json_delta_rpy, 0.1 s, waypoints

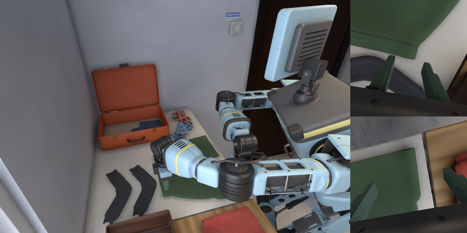R 336 119 84, 0 0 -100, -40 92 -1, 108. L 656 166 77, 1 -1 -100, -41 91 -1, 44. Base. Camera 488 760 773, 16 -85 -50, -99 -16 -3

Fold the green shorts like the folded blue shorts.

{"right": {"position": {"x": 0.0, "y": 0.0, "z": -15.0}, "rotation": {"roll": 0.6, "pitch": 0.3, "yaw": 0.1}, "grip": 0.66}, "left": {"position": {"x": 0.0, "y": 0.0, "z": -10.0}, "rotation": {"roll": 0.0, "pitch": -0.1, "yaw": -0.9}}, "base": {"forward": -0.1, "left": -0.1, "turn_left": 0.0}}
